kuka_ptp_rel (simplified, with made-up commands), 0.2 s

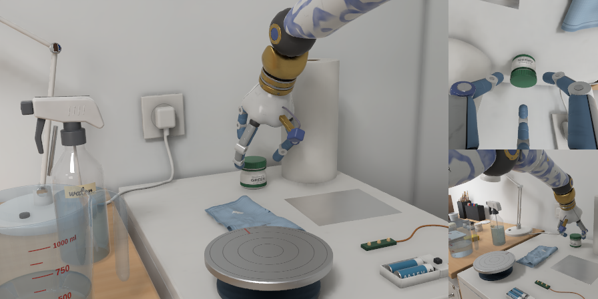R joints -5 70 6 42 -8 37 -57, 826 90 72, 51 5 -86, 32 92 24, 75, tips 0 -46 146, 39 23 147, -40 23 146. Torso joints 470. Camera -17 459 308, 91 -33 -25, -35 -94 -3

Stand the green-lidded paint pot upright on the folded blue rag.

PTP_REL {A1 -0.13, A2 3.72, A3 0.14, A4 -3.65, A5 0.00, A6 0.13, A7 -0.22}
GRIP(75.6)
